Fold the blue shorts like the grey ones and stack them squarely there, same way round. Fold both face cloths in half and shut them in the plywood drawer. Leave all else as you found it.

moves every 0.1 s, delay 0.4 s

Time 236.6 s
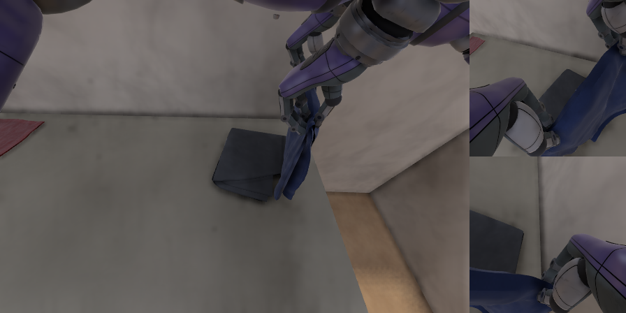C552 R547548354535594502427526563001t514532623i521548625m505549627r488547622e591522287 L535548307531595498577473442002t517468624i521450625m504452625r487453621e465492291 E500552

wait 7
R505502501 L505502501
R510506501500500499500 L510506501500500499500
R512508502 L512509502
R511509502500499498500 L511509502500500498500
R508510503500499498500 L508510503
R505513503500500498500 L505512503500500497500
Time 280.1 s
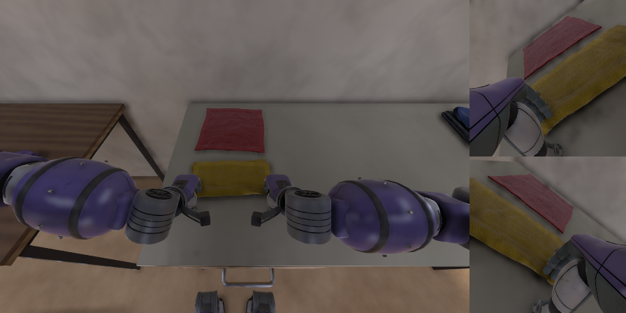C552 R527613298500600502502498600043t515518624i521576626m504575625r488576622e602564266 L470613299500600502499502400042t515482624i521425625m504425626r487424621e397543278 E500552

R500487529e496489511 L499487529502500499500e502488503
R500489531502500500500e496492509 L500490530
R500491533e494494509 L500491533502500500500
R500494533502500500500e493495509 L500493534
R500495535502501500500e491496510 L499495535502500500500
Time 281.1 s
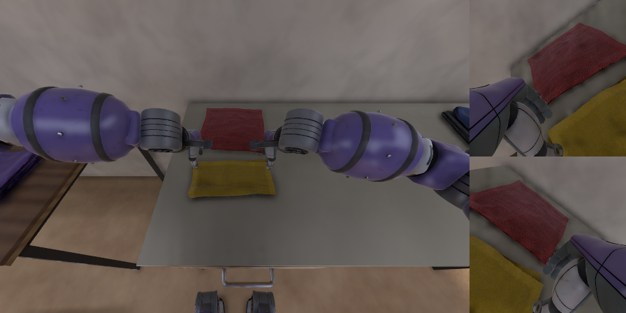C552 R527600327500600495502505600043t515518624i521576626m504575625r488576622e598553277 L470600328500600495499495400042t515482624i521425625m504425626r487424621e400530283 E500552

R500498537502501500500 L499498537502500500500e514499510
R500498537 L500498537502501500500e516498511
R500498536502500500500 L500499536502501500500
R500500534502500500500e484496511 L500499535
R500501533502501500500e483496511 L500501534502500500500
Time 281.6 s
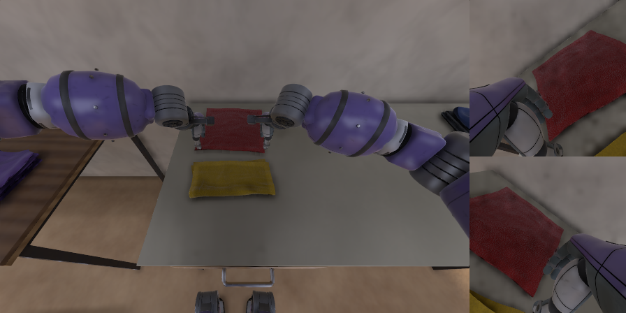C552 R527599347500600497502503600043t515518624i521576626m504575625r488576622e591552283 L470599347500600497498497400042t515482624i521425625m504425626r487424621e406530287 E500552

R500503531e482497510 L500503533
R500506529 L500506531501501500500
R500508527 L500508530
R500512526501501500500 L500512528
R500514523 L500514526
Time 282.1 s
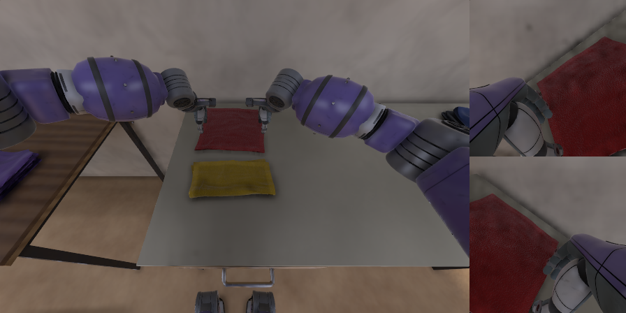C552 R527598365500600499503501600043t515518624i521576626m504575625r488576622e582550289 L470598366500600499497499400042t515482624i521425625m504425626r487424621e415530293 E500552

R500516521 L500516524
R500516517 L500516521500501500500
R500511511 L500511513
hold
hold
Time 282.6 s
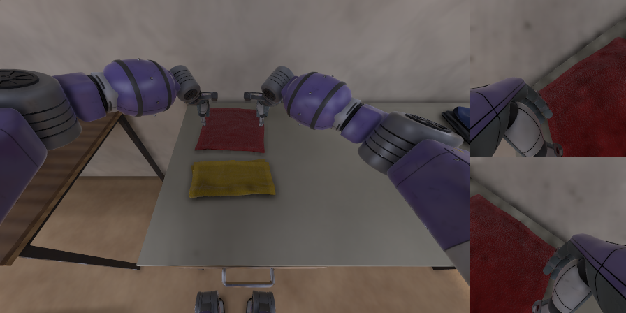C552 R527603379500600500504500600043t515518624i521576626m504575625r488576622e571551293 L471603381500600500496500400042t515482624i521425625m504425626r487424621e427536297 E500552

hold
R500504500500501500500 L500504500
R500509500 L500509501
R500512500 L500512500
R500513501 L500512500
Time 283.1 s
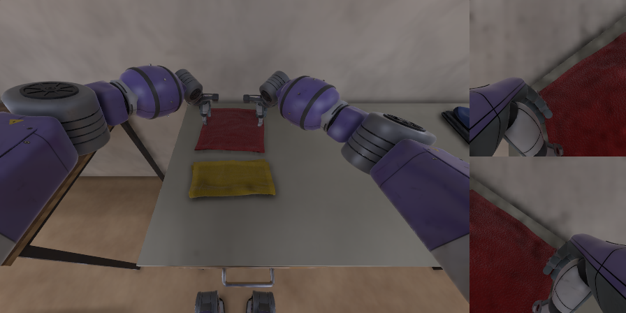C552 R527608384500600500504500600043t515518624i521576626m504575625r488576622e565552295 L471608387500600499495499400042t515482624i521425625m504425626r487424621e434540299 E500552

R500514500 L500513500
R500513500 L501513501e507505500
R500512500 L500512501e506504500
R500511500 L500511500
R500507500 L500507500
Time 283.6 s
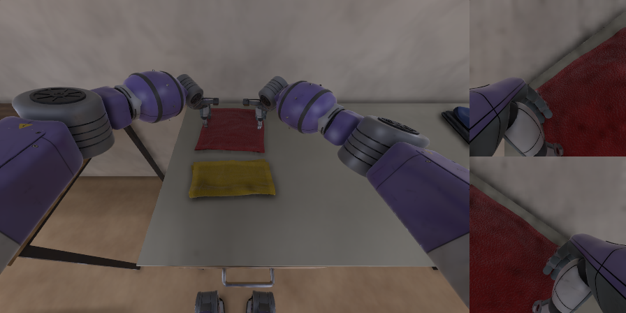C552 R527612384500600500505500600043t515518624i521576626m504575625r488576622e564554295 L470612387500600500495500400042t515482624i521425625m504425626r487424621e435542299 E500552

hold
hold
Rt500501500
Rt500504500i500497500m500497500r500497500 Lt500497500i500502500m500503500r500502500
Rt500506500i500495500m500495500r500494500 L500503499501500500500t500495500i500504500m500505500r500505500
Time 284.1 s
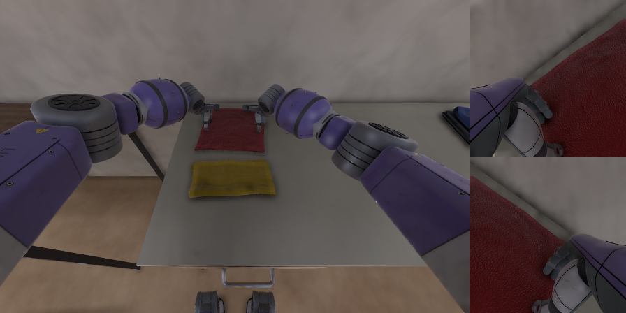C552 R527617384500600500505500600043t515518624i521576626m504575625r488576622e562556294 L471617387500600500495500400042t515482624i521425625m504425625r487424621e438545299 E500552

R500502500501500500500i500495500m500495500 Lt500495500i500504500m500505500
Rt500505500i500494500m500495500r500494500 Lt500495500i500504500m500505500r500504500
Rt501505500i500494500m500495500r500494500 Lt500495500i500504500m500505500r500504500
Ri500494500m500495500r500494500 Lt500495500i500504500m500505500r500504500
Rt500505500i500494500m500495500r500494500 Lt500495500i500505500m500505500r500504500
Rt500505500i500494500m500495500r500494500 Lt500495500i500505500m500505500r500504500
